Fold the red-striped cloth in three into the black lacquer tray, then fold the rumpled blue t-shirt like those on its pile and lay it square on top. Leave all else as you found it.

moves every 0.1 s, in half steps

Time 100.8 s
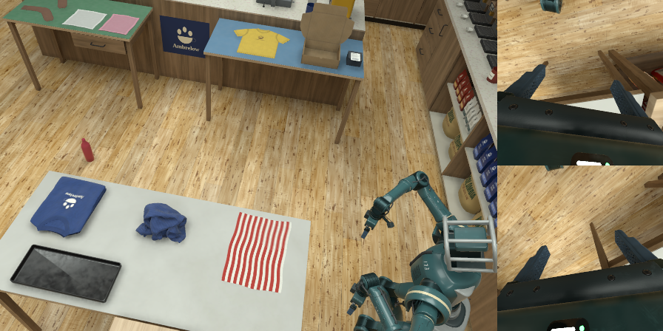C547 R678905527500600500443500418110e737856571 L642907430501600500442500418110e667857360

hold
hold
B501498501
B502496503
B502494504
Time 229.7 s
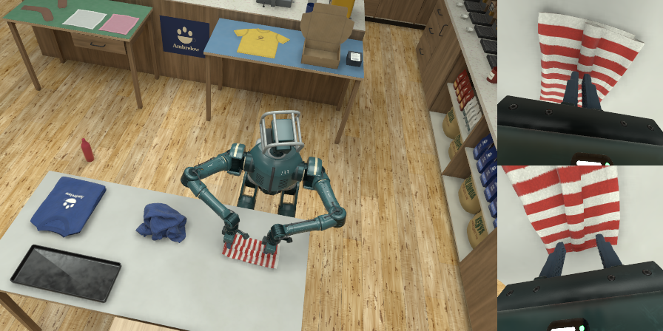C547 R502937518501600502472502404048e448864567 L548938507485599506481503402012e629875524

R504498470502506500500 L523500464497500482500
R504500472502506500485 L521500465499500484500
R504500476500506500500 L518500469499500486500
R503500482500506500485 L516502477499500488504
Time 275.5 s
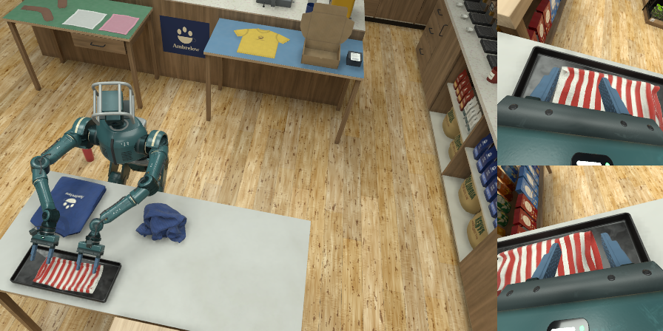C547 R279922475485559420402500518068e255878586 L334923465485559421402499518067e396874559

R501460540512500497500 L515458539512500497503e531454508
R501460544514500497500 L517456541514500497500
R502460546514500497505 L519458544514500497500
R502460546514500497500 L519460544514500497500
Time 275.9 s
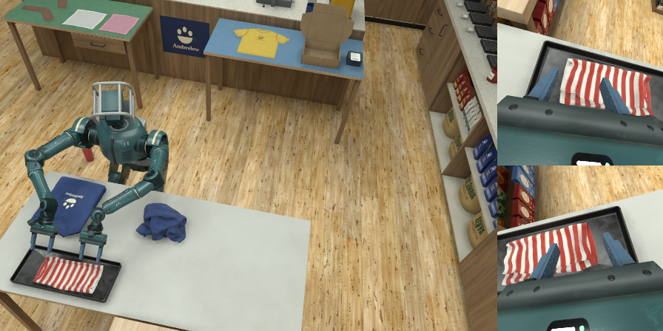C547 R279913485487566426402501518073e249871590 L337913474486567427402500518070e403865561

R501462544516500497500 L517460543516500497505
R501464542516500497500 L517462541516500497500
R503468540514500497505e489470515 L517468537514500497500
R501474536512500499500 L515472533512500497500
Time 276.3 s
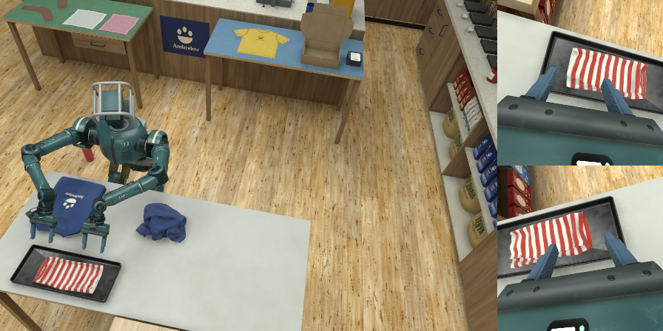C547 R280904495488575435402501518078e245865593 L342905484488575435402500518075e409859563

R500478530510500499500 L512476529510500499505
R500484522508500499500 L508484521508500499500
R501490514506502498500 L507490513506500498500
R500494506 L504494506
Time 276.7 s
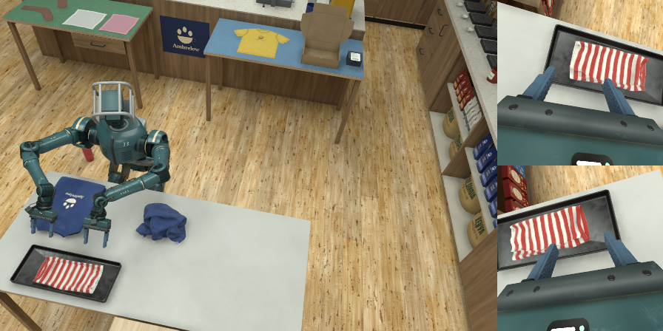C547 R280901500488579439402500519078e244862595 L344901488489579440402499518080e412857564

R500498502500500500503
hold
hold
R500500500
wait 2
R500498506 L500498504
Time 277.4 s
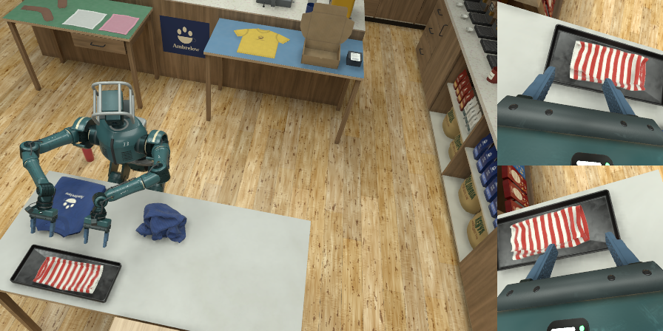C547 R280901500488578439402500519081e244861595 L344901488489579440402500518080e412856565

R501498512502500500500 L503498512
R502496524 L506494521502500500500
R503494534504500498500 L508494529504500500500e515484511
R505492544504500498500 L509490539504500498500
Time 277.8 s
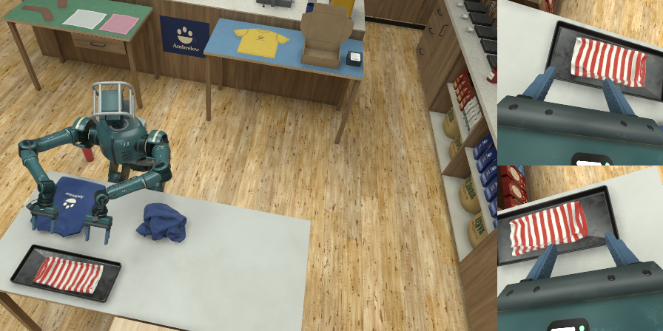C547 R280900505489579440402500519081e241860598 L345900492489580441402499518080e414855566

R504490552506500498500 L512490549504500498500
R505488563506500498500 L516488555506500498500
R507486569506500498500 L515488559506500498500
R506486573506500498500e475478534 L515486563506500498500
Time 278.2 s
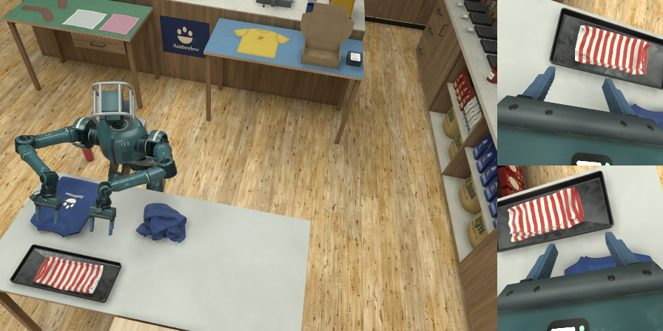C547 R281898516489581443402500519081e235858604 L347898502490582443402500518080e421851569

R508486577508500499500 L519486568508500499500
R508484581508500499500 L519484572508502499500
R507484585508500499500 L518484574508502499500e532482525
R507484585510500499500 L520486574508500499500e530480526
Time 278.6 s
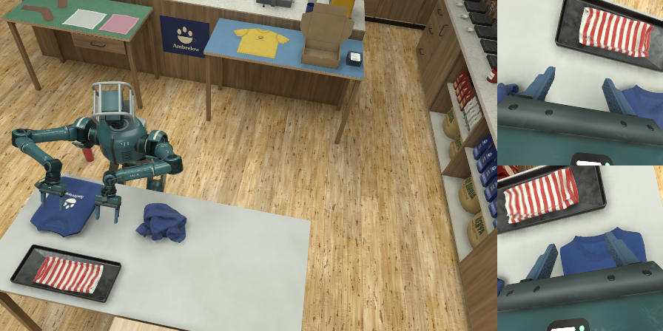C547 R282894533490584447402500519081e230854612 L351894517490584447402500519080e428848574

R507484585510500499500 L520486574508500499500
R510484583508500499500 L519486572508500499500
R508484579508500499500 L517484569508500497500
R506486575508500499500 L517486566508500497500
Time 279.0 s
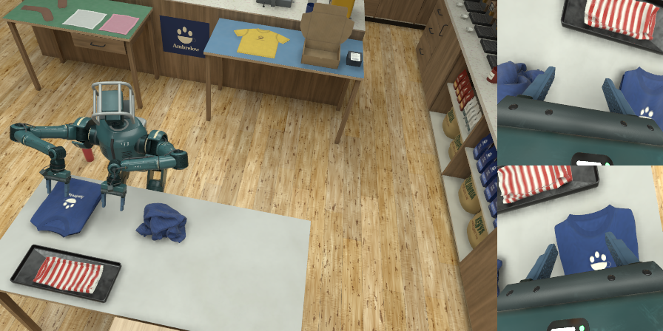C547 R284890554491587452402500519081e226852619 L356891535491588453402500519080e434845579

R507486571508500499500 L515486561506500498500e520488522
R507488565508500499500 L516488555506500498500e518488521
R505490559506500498500 L514490551506500498500e515492517
R504492546504500498500 L511492541e513496513
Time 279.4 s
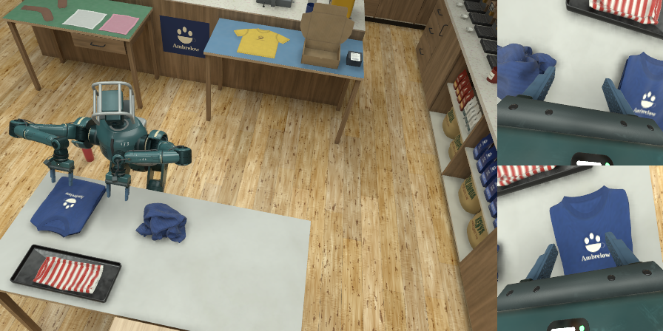C547 R285888568492590457402500519081e223851624 L359888547492590456402500519080e438843583

R503492538504500498500 L507494533504500500500e509496511
R502494526 L506496523
R503496516502500500500 L505496514502500498500
L502498506
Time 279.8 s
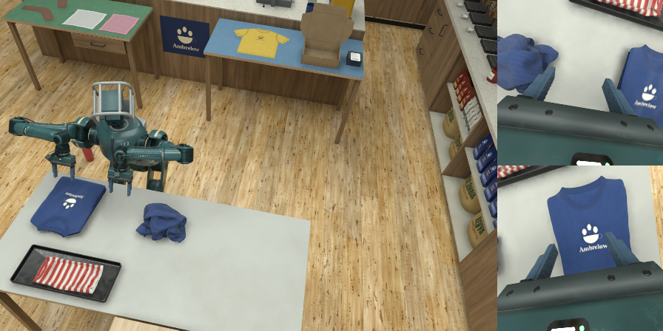C547 R286887574492590458402500519081e222850627 L361887552492590458402500518080e440843585

R500500502 L500500502
hold
hold
hold
B500502500
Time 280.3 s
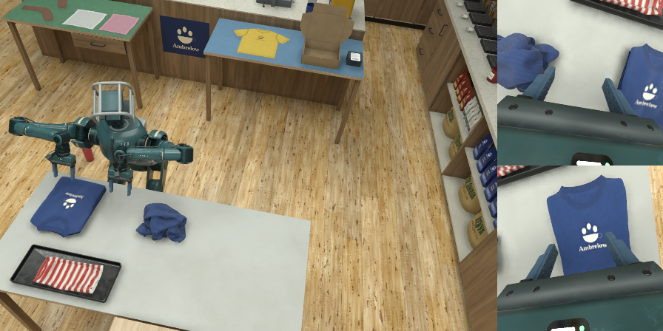C547 R286886575492591458402500519081e222850627 L361886553492591458402500518080e440843585

B499506500
B499510500
B498513500
B498516500
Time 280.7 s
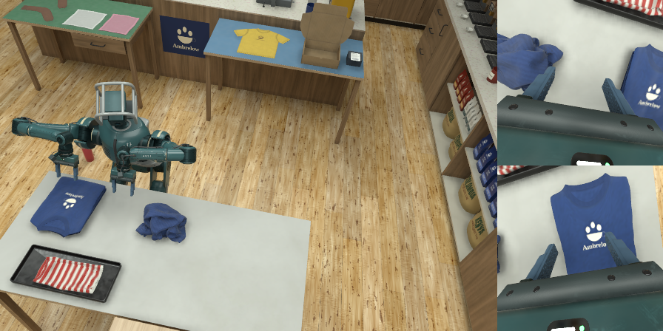C547 R290886574492591459402500519081e226850627 L365886553492591458402500518080e443843585

B497520500
B497524500
B496527500
B496529500
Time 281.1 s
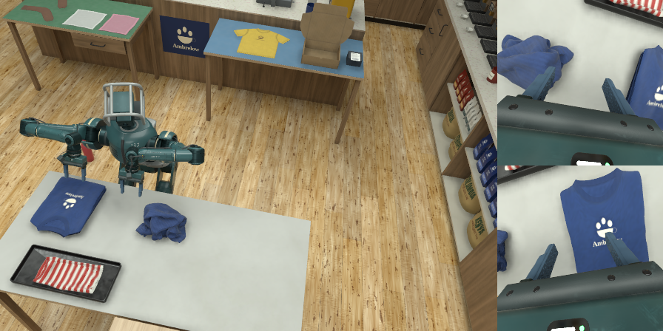C547 R301886574492591459402500519081e236850626 L376886552492591458402500518080e454843585

B496531500
B496533500
B495535500
L500500500 B495537500
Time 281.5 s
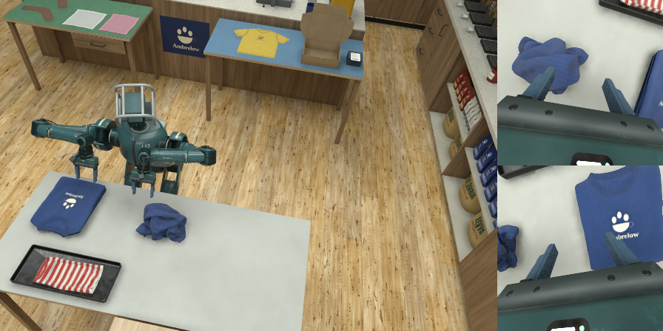C547 R316886573492591459402500519081e251850625 L391886551492591458402500518080e468843584

B495537500
B495538500
B495538500
B495539500
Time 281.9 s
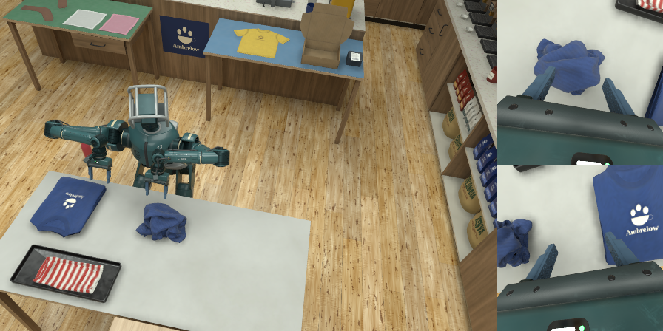C547 R333886572492591458402500519081e268850625 L408886550492591458402500518080e485843583

B495538500
B495537500
B495535500
B495533500
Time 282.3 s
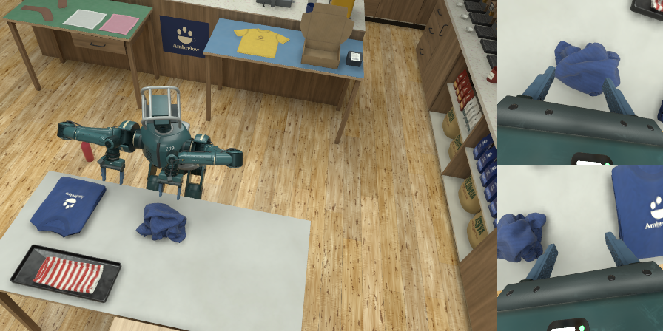C547 R349886571492591458402500519081e284850624 L424886550492591458402500518080e501843582

B495531500
B496529500
B497526500
B497524500
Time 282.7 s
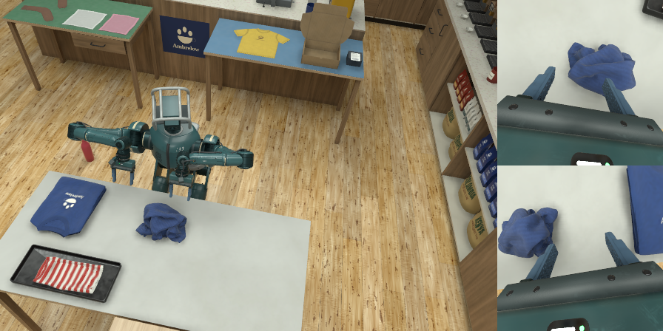C547 R362886571492591459402500519081e297850623 L436887549492591458402500519080e514843581

B497521500
B498517500
B498513500
B499509500
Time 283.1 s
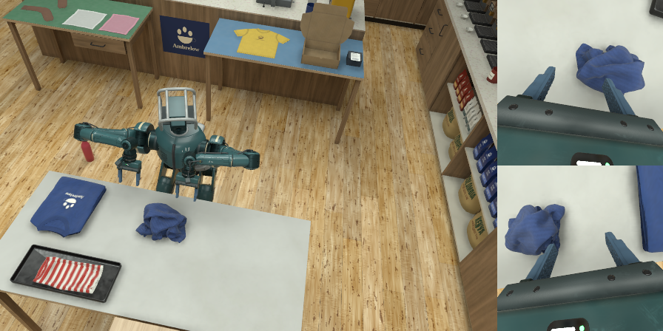C547 R369886570492591459402500519081e305850623 L443887549492591458402500518080e522843581

B499506500
hold
hold
hold
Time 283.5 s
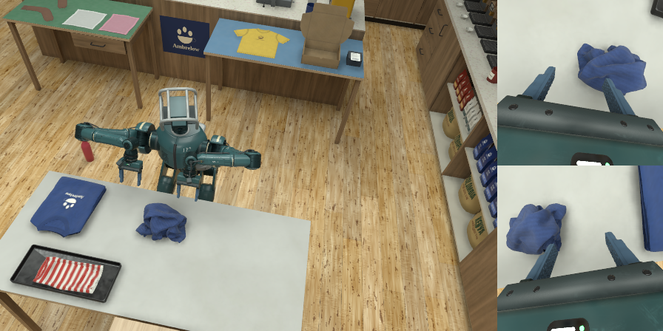C547 R370886570492591458402500519081e306850623 L444886549492591458402500518080e523843581

hold
hold
R506504496
R513510491502500500500
R521518482
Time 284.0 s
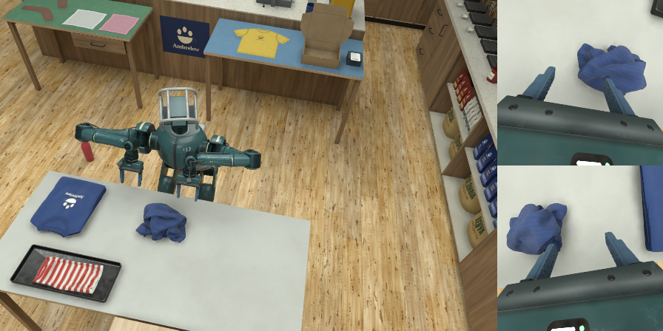C547 R371887569492591459402500519081e307850621 L444886549492591458402500518080e523843581

R528524474504500498500
R537530469504500498500
R541534465504500498500
R543538463506500498500
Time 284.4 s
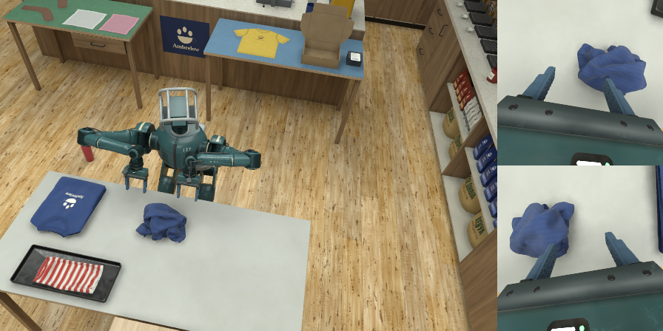C547 R378894563493592462402500519081e313849612 L444886549492591458402500518080e523843581

R541540463
R539542463504500500500
R537542467504500498500
R530538472502498498500
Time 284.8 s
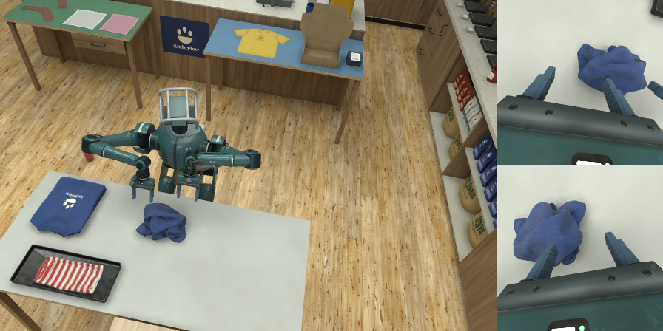C547 R387903555493594466402500519081e321851601 L444886549492591458402500518080e523842581

R520536477e520508477
R513536483500500500500
R509536489
R507538490
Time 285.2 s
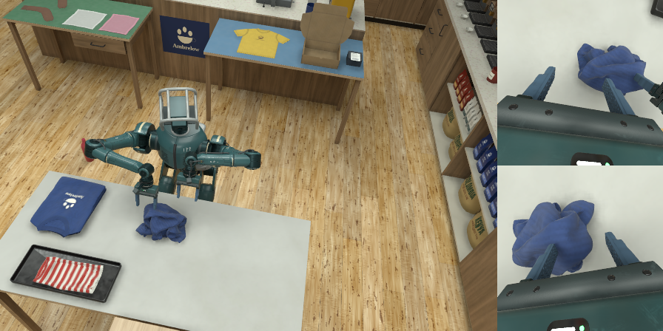C547 R391911551494594466402500519081e324854597 L444886549492591458402500518080e523842581

R505538490
R505540490
R503538490
R503534492
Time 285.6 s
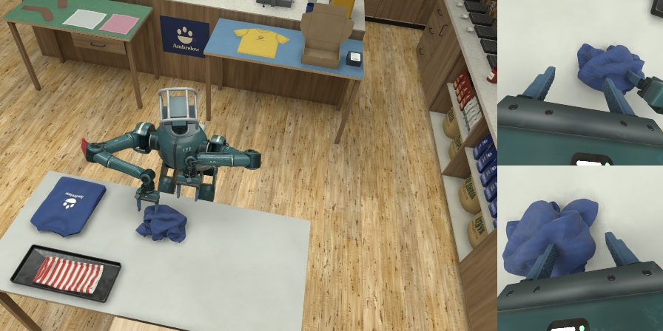C547 R392919549494594466402500518081e326858594 L444886549492591458402500518080e523843581

R502528494
R502520496
R502514498
R500506498
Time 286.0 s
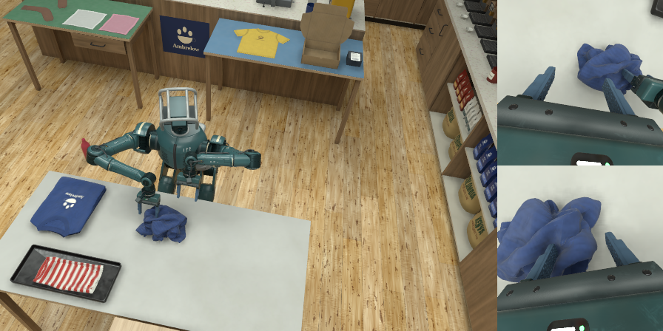C547 R392924548494594466402500518081e326860593 L444886549492591458402500518080e523843581

hold
R500500500
hold
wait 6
R500500500500500500460
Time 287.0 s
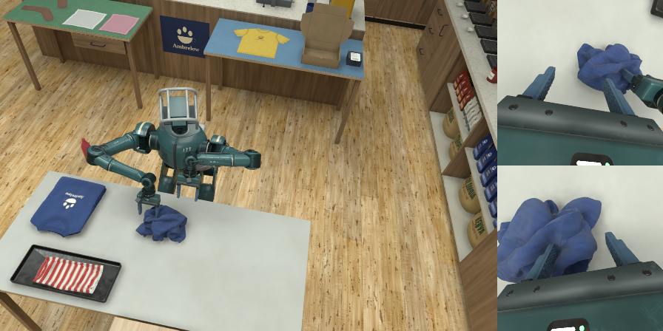C547 R392924548494594466402500518081e326860593 L444886549492591458402500518080e523843581

R500500500500500500460
R500500500500500500460
R500500500500500500460
R500500500500500500490
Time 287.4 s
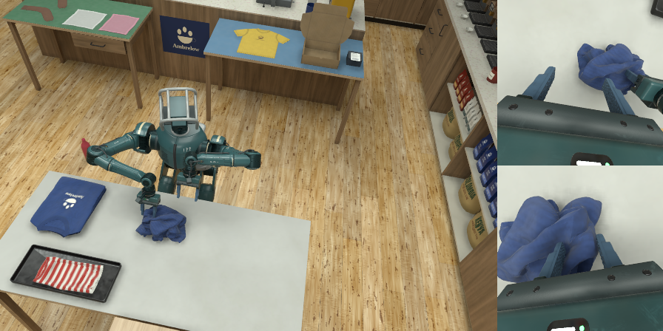C547 R392924548494594466402500518053e326860593 L444886549492591458402500518080e523843581

R500500500500500500490
R500502500500500500490
R498502500500500500490
R498500500500500500490
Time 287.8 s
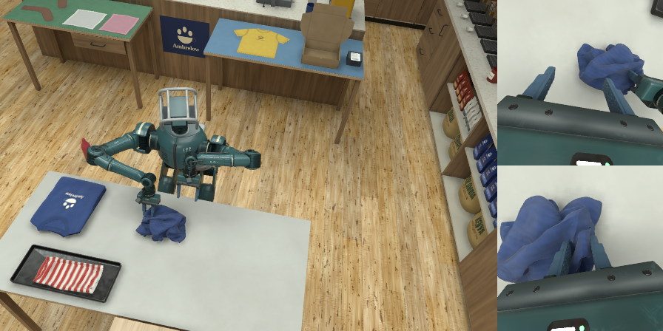C547 R392924548494594466402500518033e326861593 L444886549492591458402500518080e523843581

R500500500500500500490
R500500500500500500490
R500500500502500500490
R500500500502500500490
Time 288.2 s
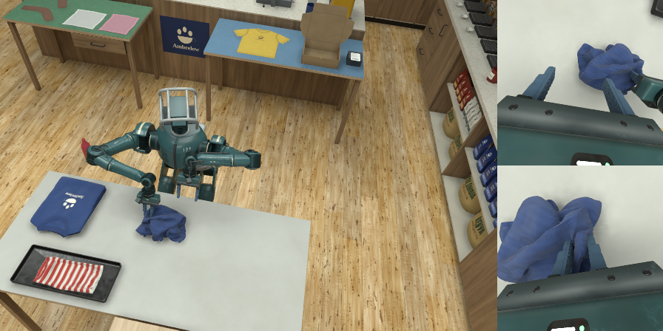C547 R392924548494594467402500518020e326861593 L444886549492591458402500518080e523843581

R500500500500500500490
R500500500500500500494
R500500500500500500495
hold
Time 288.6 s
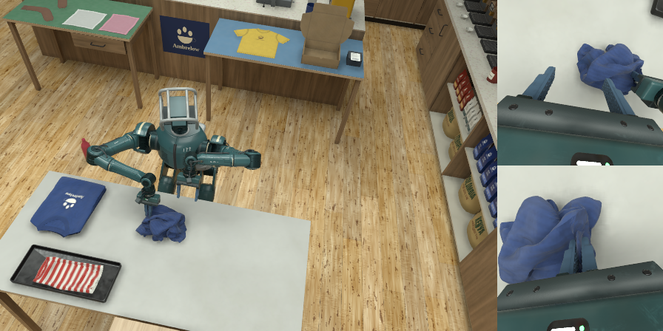C547 R392924548494594467402500518008e326861593 L444886549492591458402500518080e523843581

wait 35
R500498500 L500498500
R500492500e502484500 L500490500e500492500
R500480500e502474500 L500480500e500480500
R500470500e502466500 L500470500e500468500
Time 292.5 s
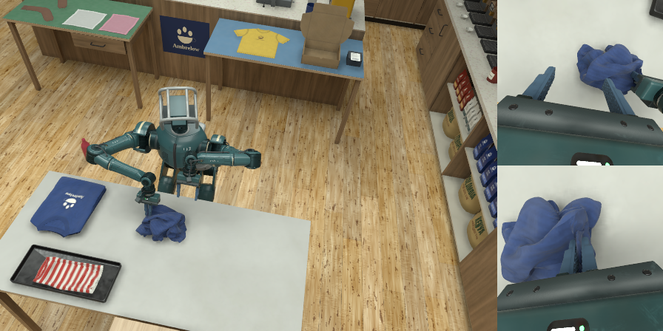C547 R392923548494594467402500518008e326858593 L444885549492591458402500518080e523840581

R500460500e500462500 L500462500e500460500
R500450500e500456500 L500452500e500456500
R500446500e500452502 L500446500e500454502
R500454500e500456502 L500452500e500456502
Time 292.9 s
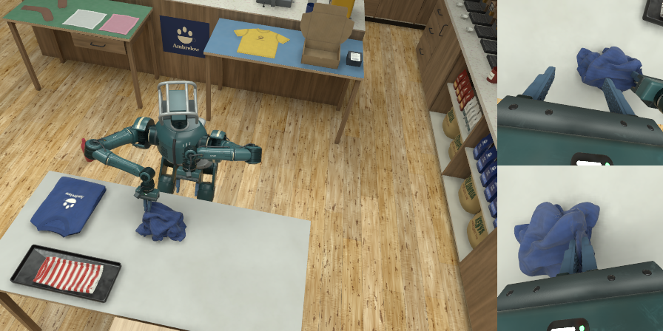C547 R392912548494594467402500518008e326848593 L445874549492591458402500519080e523831581

R500458500e500458500 L500458500e500458500
R500460500e500458500 L500460500e500460498
R500458500e500458500 L500458500e500458500
R500458500e500460500 L500458500e500458500
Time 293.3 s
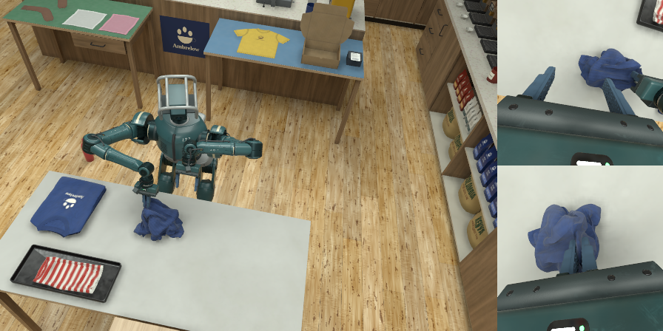C547 R392902548494594467402500518008e326839593 L445865549492591458402500519080e523822581

R500458500e500458500 L500458500e500458500
R500456500e500456500 L500458500e500458500
R500458502e500458500 L500458500e500458500
R500458500e500458500 L500458500e500458500
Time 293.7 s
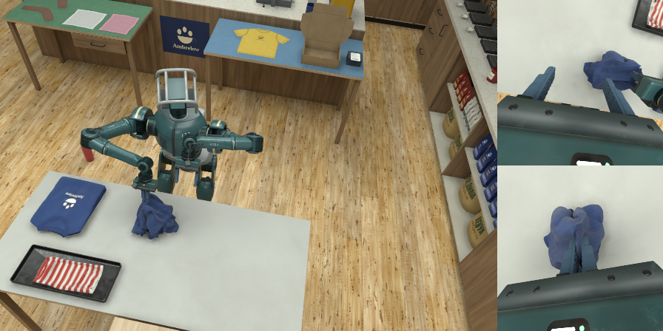C547 R392893548494594467402500518008e326830593 L444855549492591458402500518080e523813581

R500460500e500458500 L500460500e500458500
R500458500e500458500 L500460500e500458500
R500458500e500458500 L500460500e500458500
R500458500e500458500 L500458500e500458500
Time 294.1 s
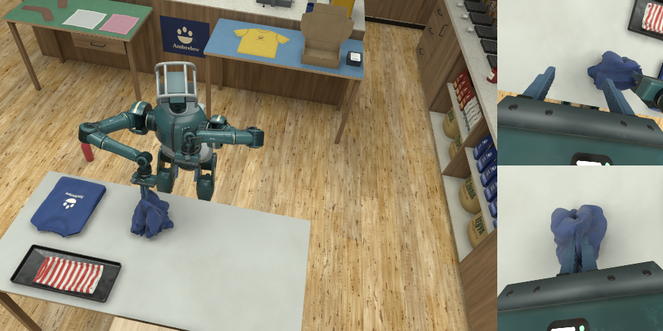C547 R392884548494594467402500518008e326820593 L444846549492591458402500518080e523803581

R500458500e500458500 L500458500e500458500
R500460500e500460500 L500462500e500460500
R500468500e500464498 L500468500e500462498
R500478500e500472498 L500478500e500470498
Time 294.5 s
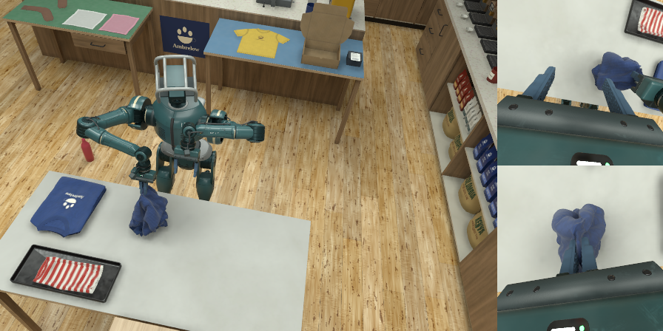C547 R392876548494594467402500518008e326812593 L444838549492591458402500518080e523794581

R500488502 L500490500e500484498
hold
R500498500
hold
